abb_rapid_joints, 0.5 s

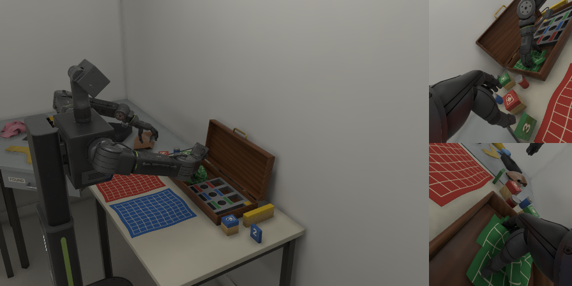R joints 70 8 -88 57 100 -51 -48, 556 77 24, 0 -1 -100, 6 100 -1, 81, tips 13 -10 103, 18 88 104, 3 89 105, -11 89 102, -23 86 87. L joints 72 92 -85 128 67 -34 21, 447 308 156, 16 -8 -98, -89 41 -18, 60, tips 13 -3 104, 18 -76 105, 3 -76 105, -11 -76 102, -23 -77 91. Torso joints 715. Base. Camera -309 -1502 1048, 49 76 -42, 84 -53 2
T_ROB_R: MoveAbsJ [69.6,7.5,-87.9,56.6,100.2,-50.9,-48.5], vmax, fine, tool0;
T_ROB_R: g_MoveTo 80.6;
T_ROB_R: Set_thumb [12.7,-9.8,103.5];
T_ROB_R: Set_index [17.7,88.3,104.4];
T_ROB_R: Set_middle [3.2,88.6,105.1];
T_ROB_R: Set_ring [-10.9,88.7,102.3];
T_ROB_R: Set_little [-23.2,86.3,86.6];
T_ROB_L: MoveAbsJ [72.1,91.9,-85.1,127.7,66.8,-33.7,21.1], vmax, fine, tool0;
T_ROB_L: g_MoveTo 60.1;
T_ROB_L: Set_thumb [12.7,-3.2,104.2];
T_ROB_L: Set_index [17.6,-75.9,105.4];
T_ROB_L: Set_middle [3.3,-76.0,105.2];
T_ROB_L: Set_ring [-10.5,-76.4,102.3];
T_ROB_L: Set_little [-23.1,-76.8,91.1];
Set_torso [715.0];
Set_base [0.0,0.0,0.0];

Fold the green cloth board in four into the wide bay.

T_ROB_R: MoveAbsJ [71.2,7.8,-89.6,58.2,98.3,-52.4,-45.0], vmax, fine, tool0;
T_ROB_R: g_MoveTo 59.6;
T_ROB_R: Set_thumb [12.8,2.1,106.0];
T_ROB_R: Set_index [17.6,79.4,106.4];
T_ROB_R: Set_middle [3.3,81.8,105.5];
T_ROB_R: Set_ring [-10.9,80.6,102.3];
T_ROB_R: Set_little [-23.2,81.2,89.7];
T_ROB_L: MoveAbsJ [72.1,91.9,-85.1,127.8,66.7,-33.8,21.2], vmax, fine, tool0;
T_ROB_L: g_MoveTo 59.7;
T_ROB_L: Set_thumb [12.6,-3.2,104.2];
T_ROB_L: Set_index [17.7,-75.7,105.4];
T_ROB_L: Set_middle [3.3,-76.4,105.2];
T_ROB_L: Set_ring [-10.6,-76.8,102.3];
T_ROB_L: Set_little [-23.1,-77.8,91.1];
Set_base [0.1,0.1,0.0];
